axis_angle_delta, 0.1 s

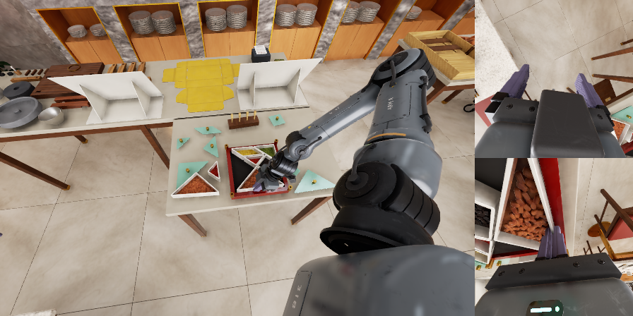R 261 -358 52, 31 22 -93, -59 81 0, 4. L 773 227 283, 50 0 -87, 0 -100 0, 94. Base. Head -61 58. Camera 193 -60 773, 25 -46 -85, -88 -48 0

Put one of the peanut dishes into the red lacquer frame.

right position: 0.0 0.0 -0.1; rotation: -0.80 0.58 0.15 0.3; gripper: 0.0
left position: 0.0 0.0 0.1
base: 0.0 0.0 0.0
